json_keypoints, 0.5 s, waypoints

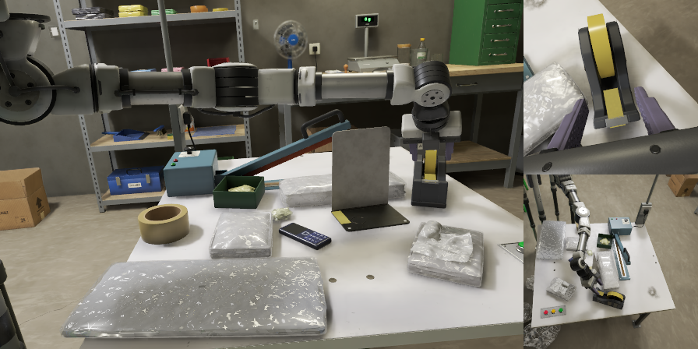R 970 -314 122, 58 24 -78, 47 -88 8, 59. Camera 161 -727 375, 58 75 -32, 78 -62 -6
{"arm": {"points": [900.0, -343.1, 215.0, 951.5, -279.4, 118.9, 988.4, -348.8, 125.1]}}

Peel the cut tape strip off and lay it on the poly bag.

{"arm": {"points": [911.2, -332.2, 208.5, 967.1, -281.5, 110.8, 994.3, -332.4, 117.2]}}
